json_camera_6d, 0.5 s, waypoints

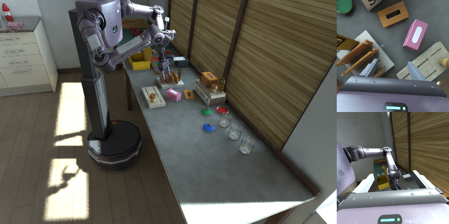R -29 -500 1235, -1 -56 83, 99 9 8, 110. L -18 -293 1617, 21 84 50, -41 53 -74, 84. Base. Camera 1691, 6 -79 -61
{"right": {"position": [-0.029, -0.500, 1.235], "rotation": [0.118, -0.825, -0.552, 0.993, 0.091, 0.077], "gripper": 0.110}, "left": {"position": [-0.018, -0.293, 1.617], "rotation": [0.886, 0.051, -0.462, -0.415, 0.535, -0.736], "gripper": 0.084}, "base": [0.000, 0.000, 0.000]}

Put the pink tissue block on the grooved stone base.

{"right": {"position": [-0.029, -0.499, 1.234], "rotation": [0.118, -0.826, -0.552, 0.993, 0.091, 0.077], "gripper": 0.110}, "left": {"position": [0.043, -0.191, 1.541], "rotation": [0.732, 0.131, -0.669, -0.648, 0.440, -0.622], "gripper": 0.084}, "base": [0.000, 0.000, 0.000]}
